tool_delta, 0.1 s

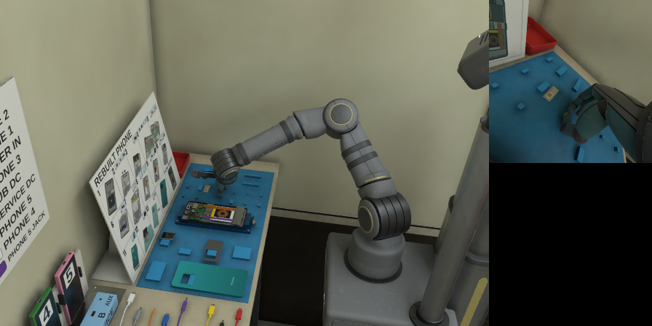R -45 928 1176, -12 99 1, 18 2 98, 0, tips 15 31 91, 16 46 92, 6 37 62. Base. Camera 928, 2 57 82, 100 -3 0

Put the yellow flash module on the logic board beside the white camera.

R501499499t501504498i501497498m500500498 B500500500
